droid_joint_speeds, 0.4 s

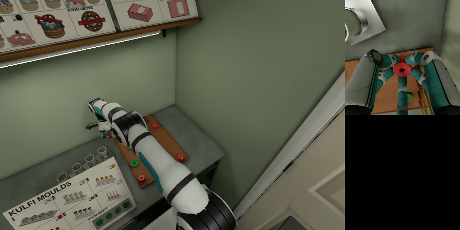R joints -6 75 41 -4 63 72, 799 66 90, 3 -5 -100, 43 -90 6, 30, tips 0 -22 146, 21 -7 146, 13 19 146, -14 19 147, -22 -7 147. Torso joints 781. Base. Camera 12 139 912, 59 -42 -69, -57 -82 0

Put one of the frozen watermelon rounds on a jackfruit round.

[-0.27, -0.38, 0.46, 0.01, -0.07, 0.22, 0.90, 0.000, 0.000, 0.000, 0.000, 0.000, 0.000, 0.000, 0.000, 0.000, 0.000, 0.000, 0.000, 0.000, 0.000, 0.000, 0.000, 0.000, 0.000, 0.000]
